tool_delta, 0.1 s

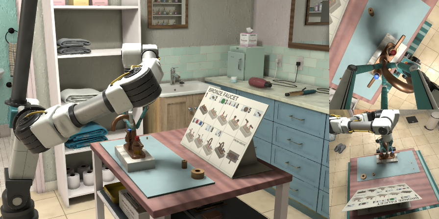R -126 426 1403, 0 100 0, -91 0 -42, 13, tips 0 -12 198, 11 7 199, -11 7 198. Base. Camera 581, 0 25 97, 100 1 0

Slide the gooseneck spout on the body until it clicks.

R500498499500500500546t500539480i451471467m548471468
